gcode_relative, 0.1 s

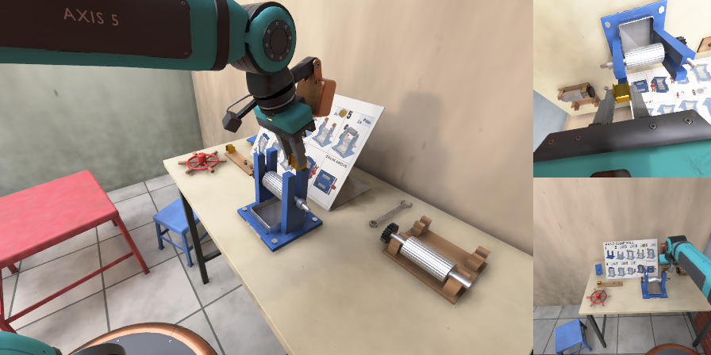R 517 -141 217, 34 -12 -93, 33 94 0, 27. Camera 134 -351 448, 68 50 -54, 58 -81 -1

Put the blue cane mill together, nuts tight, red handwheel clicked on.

G91 G1 X0.2 Y0.6 Z-1.7 A0.0 B0.0 C-0.2 S0.4
